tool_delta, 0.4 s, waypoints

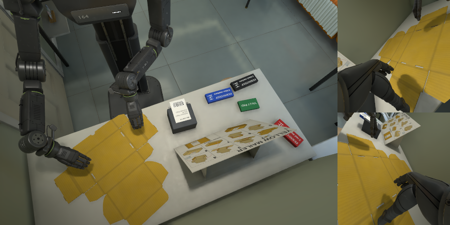R -389 891 164, 0 100 0, 94 0 -34, 81, tips 13 -10 103, 18 89 104, 3 90 105, -11 90 102, -24 88 86. L -162 896 346, 1 100 1, -20 -1 98, 81, tips 13 10 103, 18 -89 104, 3 -89 105, -11 -90 102, -24 -88 86. Base. Camera 1740, 0 92 39, 100 0 0

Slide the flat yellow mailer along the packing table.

R501500499500500500500t500500500i500500500m500500500r500500500l500500500 L514502495501501502500t500500500m500499500r500500500 B500500500
